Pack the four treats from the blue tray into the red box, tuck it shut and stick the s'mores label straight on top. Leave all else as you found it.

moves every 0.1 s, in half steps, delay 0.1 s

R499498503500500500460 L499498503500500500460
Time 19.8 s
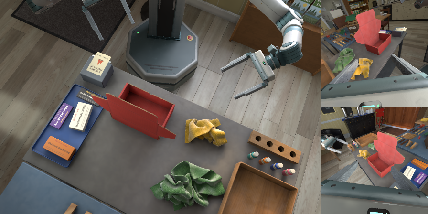C569 R465722412545553429411524461128e372742467 L580753372417547470471508595128e667760461

R509498490500504506460 L497504497492500490460
R526500469502508514460 L489516489480498478460
R547512441499518529484 L488526477459496463472
R558528415494528544500 L490530461441496451500
R558544406483532553500 L496526454425498445500
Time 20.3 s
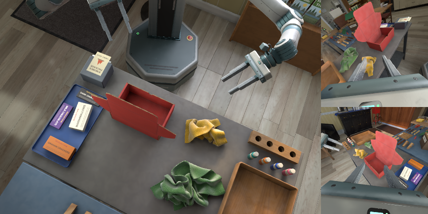C569 R471724402530559425405510470072e384735451 L579757368427554458473534590060e667759461

R550558407473528555500 L501516450417500446500
R534570414461516553500e567502448 L501506456413506448500
R518578419457500553500e519518488 L502498462412510450500
R498582427456478555500e466532532 L499496472413516448500
R481584434464460559500e422550567 L499498481417520446500
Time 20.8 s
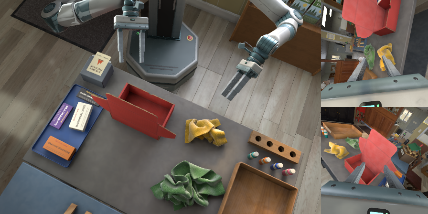C569 R479740382501543410408464482072e397735439 L579759358444541428502588548060e668763466

R464580450475446558500e393548601 L495502489420522443500
R450574464485440558500e382526621 L493504494421522442500
R439572484499440548500e380494633 L490508498424524438500
R431572501510440539500 L490512502427524435500
R427570513521446524500 L488516503428524432500
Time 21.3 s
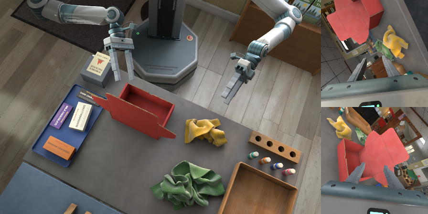C569 R470755374521538410441432457072e379740458 L578761356444521420544590493060e670766472

R428566519529456507500 L487520505430524432500
R437560520538468493500 L489522505432524431500
R447558513542480482500 L493522505433524428500
R459560506548492480500 L496518506435524428500
R468566501552498480500 L500516506435524428500
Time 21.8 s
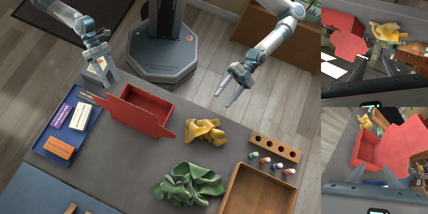C569 R455772377545560434456450425072e364731480 L575766357436509424575531441060e673760473

R476566495557500480500 L505510507435524428500
R481564491561502481500e525496451 L510506509435526428500
R488548486557502480500 L516498513435526428500
R493528483547500483500 L522494517435528428500
R496512486531500487500 L525490524437530427500
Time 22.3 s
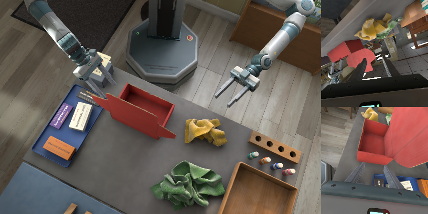C569 R451784374554574460451489413072e367731474 L577767358428510432562464430060e676749472

R498502494517500493500 L528488531439532426500
L529488542441534427500
L532492550445536425500
L534498555447538425500
L539504557450538421500
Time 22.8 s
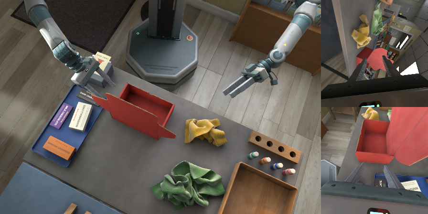C569 R451785373557575468451500413072e370732469 L584765367420526446502411454060e680731476

L547510561453538420500
L554514562456536416500
L564514560459534413500
L573510556460532410500
L584502551460528410500
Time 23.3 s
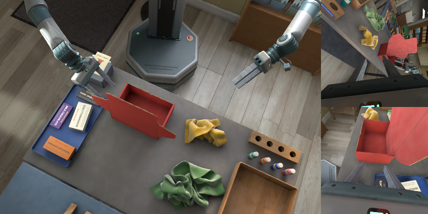C569 R451785373557575468451500413072e370732469 L597768380433557452438422494060e684724487

L595492551460526410500
L598480557460526410500
L596470564463526411500
L584466567469524422500
L564470564479522435500
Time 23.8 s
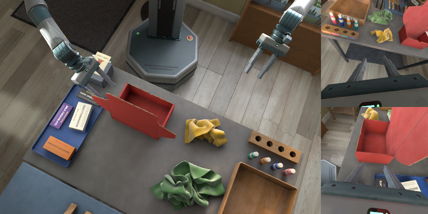C569 R451785373557575468451500413072e370732469 L618764393468575442405480526060e687726502

L540480548489516457500
L518490527
L505496511499504492500
L499498503
hold
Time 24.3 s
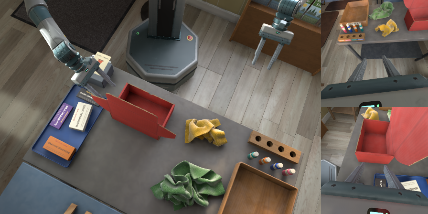C569 R451785373557576468451500413072e370732468 L624762399479577439406500533060e688727507

hold
hold
hold
R499496503 L497496503
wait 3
B500499500
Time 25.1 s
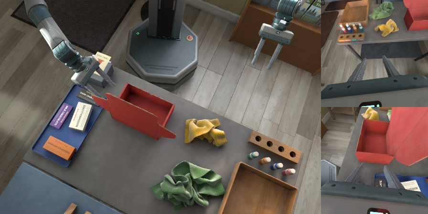C569 R451785373557576468451500413072e370732469 L623762399479577439406500533060e687727507

B503492501
R499498503 B508481504
B514468507
B519457508
B522448509
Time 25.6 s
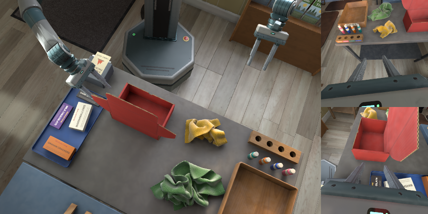C569 R441785368557576469453500412072e358732462 L613762397480577439405500532060e675727505

B524444510
B525443511
B524446510
B521451510
B517459508
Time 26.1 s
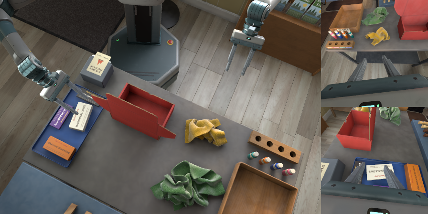C569 R419785355559575471456500410072e336732448 L590762390482577438404500528060e652727501

B513469506
B508482503
hold
hold
hold
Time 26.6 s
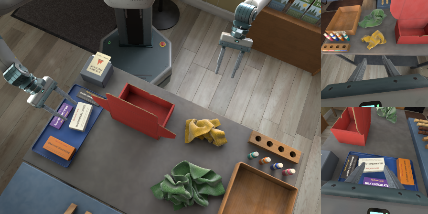C569 R410785350559575472457500410072e323731440 L581762387483577438404500527060e638727499

hold
hold
hold
hold
hold
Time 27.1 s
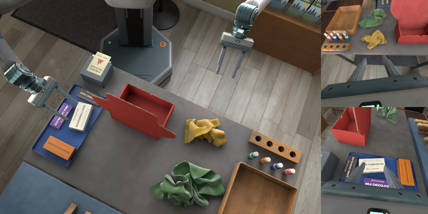C569 R411785350559576472457500410072e324732440 L581762387483577438404500527060e638727498

R489496474
R474498444
R461498408
R453500387
R447498375
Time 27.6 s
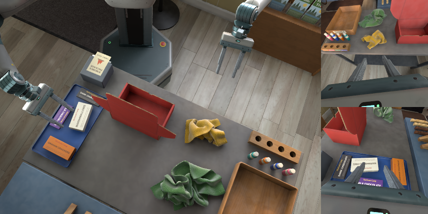C569 R405784336560575472457500410072e330733432 L581762387483577438404500527060e638727499

R447500373
R453500387
R462500410
R477500445
hold
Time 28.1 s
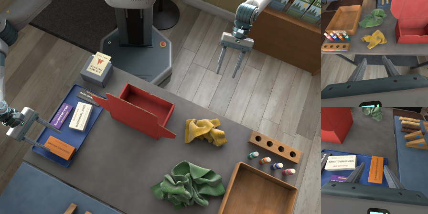C569 R395785313560575473458501409072e347735416 L581762387483577438404500527060e638727499

R496498495
R496496502
hold
R501500502
R508516499500502500500
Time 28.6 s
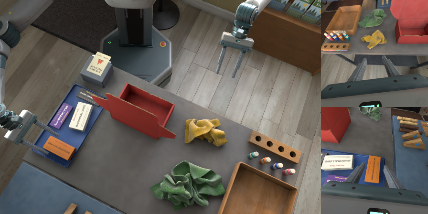C569 R395785312559575472457500410072e347735416 L581762387483577438404500527060e638727499

R515532494
R517546493
R515550494
R510552498
R506546500498500501497
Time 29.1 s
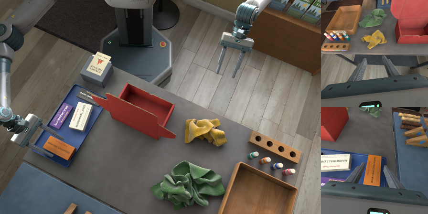C569 R398794310559576472457500410072e350739415 L581762387483577438404500527060e638727499

R501532502
R501514502500500500497
hold
R499498503500500500497
hold
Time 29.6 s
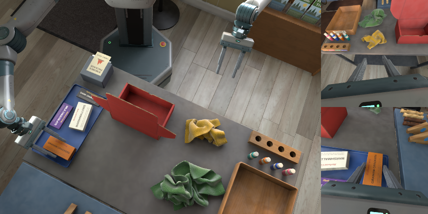C569 R399799310559576472457500410063e351742414 L581762387483577438404500527060e638727499

R499498503500500500497
hold
R501494502
R501474502
R501450508500502500500e490472502
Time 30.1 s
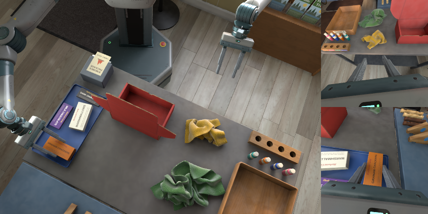C569 R399798310559576472457500410061e351741414 L581762387483577438404500527060e638727499

R506440526e467462520
R515444546498506501500e446466536
R525460574500508500500
R534466596500510500500
R542470615499512498500
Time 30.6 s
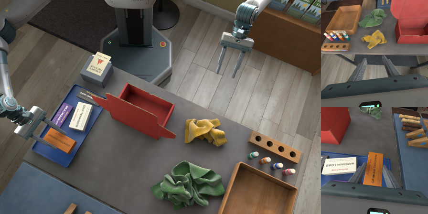C569 R403788321557576468452499412061e338734424 L581762387483577438404500527060e638728499

R547468628499514498500
R552470634501516497500
R556468635501518497500
R559472631502520499500
R560472627502522499500e471472540
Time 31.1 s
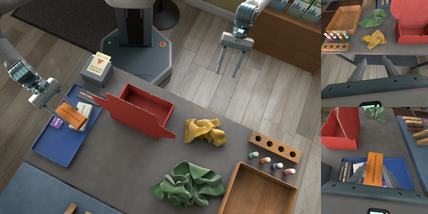C569 R415781350552576460440499420061e323728440 L581762387483577438404500527060e638727499

R552478608502520499500e484478524
R542482584501516497500e491486515
R542484569499518498500e500490500
R550484568500520500500e514492481
R572478568500530500500e535504449
